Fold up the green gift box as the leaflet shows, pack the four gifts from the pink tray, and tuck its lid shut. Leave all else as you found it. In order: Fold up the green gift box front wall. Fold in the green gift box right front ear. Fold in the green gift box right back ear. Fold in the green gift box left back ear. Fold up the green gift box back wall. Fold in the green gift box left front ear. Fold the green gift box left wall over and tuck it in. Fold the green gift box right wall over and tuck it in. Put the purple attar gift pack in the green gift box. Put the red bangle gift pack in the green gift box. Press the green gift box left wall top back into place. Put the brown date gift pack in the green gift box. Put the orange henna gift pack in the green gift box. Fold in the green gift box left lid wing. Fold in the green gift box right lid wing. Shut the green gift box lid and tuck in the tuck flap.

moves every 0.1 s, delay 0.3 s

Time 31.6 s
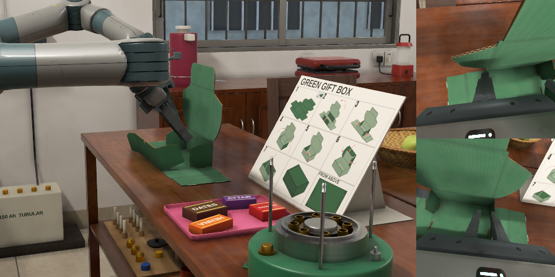C511 R487585670558578522535500407028e466524571 L479587722538592504535489407000e391500773

R499521499500500500492e500510501
Re500504501
hold
hold
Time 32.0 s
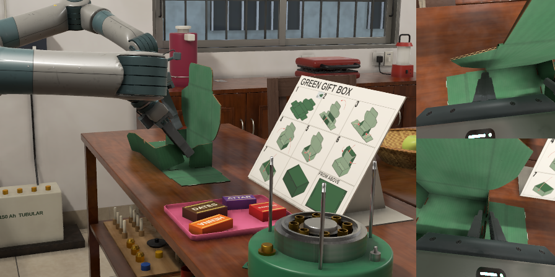C511 R488596666558579522535500406013e466531570 L478587722538592504535489407000e391500773

R499500500500500500495
hold
R500500500500500500497
hold
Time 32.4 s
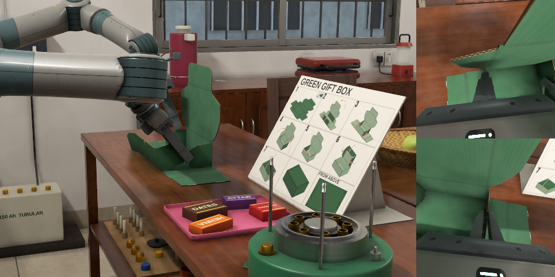C511 R488598666558579522535500406007e466531570 L478587722538592504535489407000e391500773

hold
R500500500
R500502500500500500497
R500505500
R500508501
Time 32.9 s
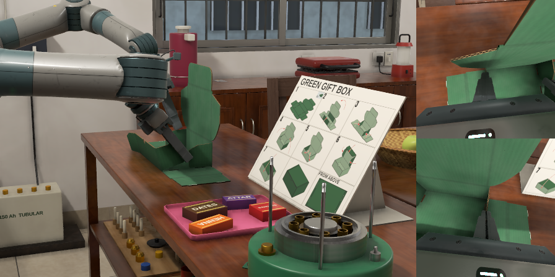C511 R487598666558579522535500406003e466531570 L478587722538592504535489407000e391500773

R501510501
R502511501
R502513501
R503514501
R504515501
R503515501
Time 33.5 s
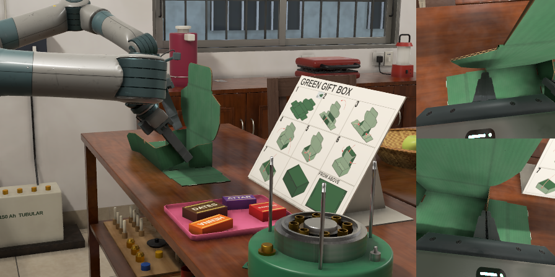C511 R487598666558579522535500406003e466531570 L478587722539592504535489407000e391500773

R503515501
R503514500
R503515500
R503516501
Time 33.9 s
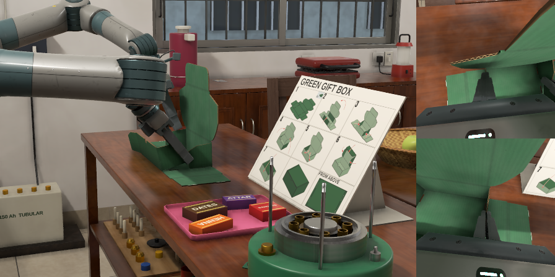C511 R488599667558578522535500406003e466533570 L478587722538592504535489407000e391501773

R503517501
R503517501
R503517500
R503516500
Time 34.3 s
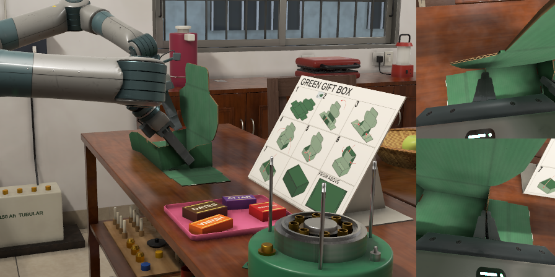C511 R489600667558578522535500406003e466533571 L478587722538592504535489407000e392501773

R502517500
R502517500
hold
hold
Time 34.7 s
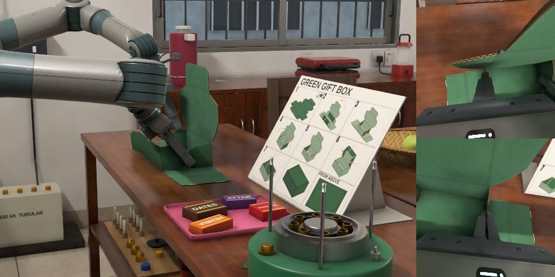C511 R489601667558579521535500406003e466534571 L478587722538592504535489407000e392501773

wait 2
L501505501
L500500502
L497493501e499495500
L486487499498500503500e492491505
L471482495495501505500e484487510
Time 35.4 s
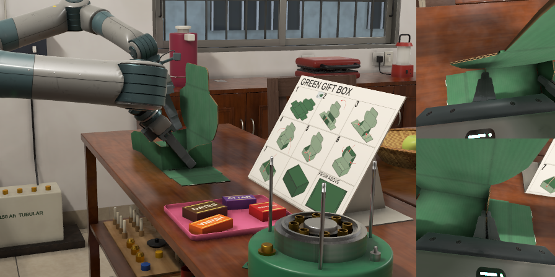C511 R490602667558578522535500406003e466535571 L478587722538592504535489407000e392501773

L449484490492502510500
L433490486489503513500
L425494484487504515500
L425497484487504516500e468505524
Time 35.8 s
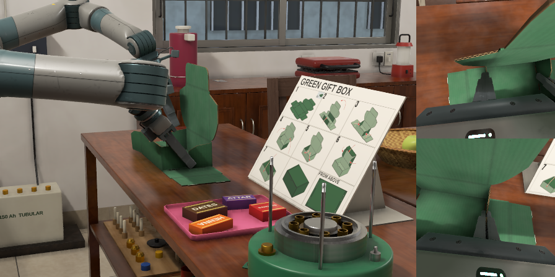C511 R490602667558579522535500406003e466534571 L473583722535594501535488407000e387497776

L435500487489503516500e475505518
L449505489491503515500e484506512
L466519491494502512500
L480532491496502509500
